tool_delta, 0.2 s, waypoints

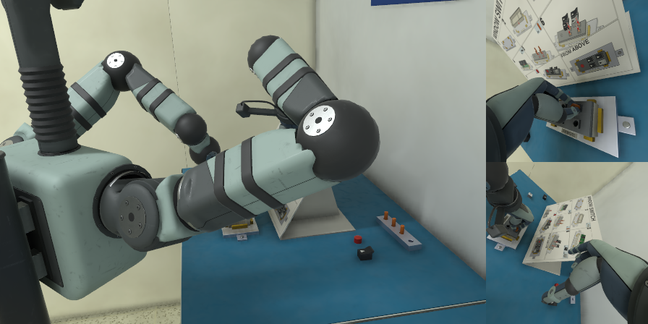R 85 283 775, 0 100 1, 28 -1 96, 60, tips 12 -10 103, 13 89 104, 5 37 63, -8 34 56. L -30 456 920, 2 100 1, -61 2 -79, 0, tips 14 -29 105, 15 -46 106, 5 -38 53, -9 -36 47. Base. Camera 517, -2 35 94, 100 6 0

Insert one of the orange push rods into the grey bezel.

R500500500500500500499t500500500i500500500m500500500r500500500 L500500502t502490497i500510496m500500500r500500500 B500500500
